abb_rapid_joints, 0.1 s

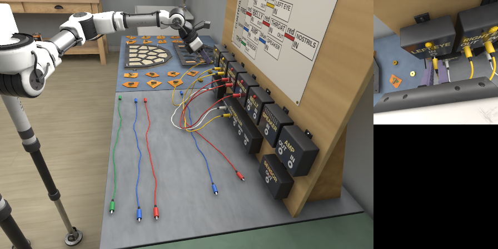R joints -73 99 86 82 -90 -56 -12, 880 303 180, 64 0 -77, 0 -100 0, 12. Torso joints 628. Base. Camera 574 -711 574, 18 79 -58, 98 -19 5
MoveAbsJ [-72.9,98.7,86.2,82.2,-90.2,-55.6,-12.2], vmax, fine, tool0;
g_MoveTo 11.7;
Set_torso [627.8];
Set_base [0.0,0.0,0.0];

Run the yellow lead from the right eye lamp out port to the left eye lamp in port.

MoveAbsJ [-70.9,98.3,86.1,79.4,-90.0,-55.8,-11.3], vmax, fine, tool0;
g_MoveTo 0.0;
Set_base [-0.1,0.0,0.0];
